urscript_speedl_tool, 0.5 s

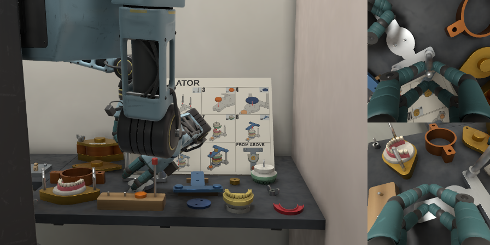R -136 358 1111, -69 66 28, 37 0 93, 0, tips 19 -5 131, 19 8 130, -19 7 129, -19 -7 129. L -150 304 1240, 0 100 0, -82 0 57, 8, tips 19 12 130, 19 -12 130, -19 -6 130, -19 5 130. Base. Camera 398, 0 19 98, 100 1 0

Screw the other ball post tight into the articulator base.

speedl(in_tool([0.000, 0.000, 0.000, 0.00, 0.00, 0.00]), a=5) # right
rq_move(255) # right
set_thumb([0.000, 0.000, 0.000]) # right
set_index([0.000, 0.000, 0.000]) # right
set_middle([0.000, 0.000, 0.000]) # right
set_ring([0.000, 0.000, 0.000]) # right
speedl(in_tool([0.016, -0.033, 0.000, 0.00, 0.00, 1.95]), a=5) # left
rq_move(255) # left
set_thumb([0.000, 0.000, 0.000]) # left
set_index([0.000, 0.000, 0.000]) # left
set_middle([0.000, 0.000, 0.000]) # left
set_ring([0.000, 0.000, 0.000]) # left
set_base([0.000, 0.000, 0.000])
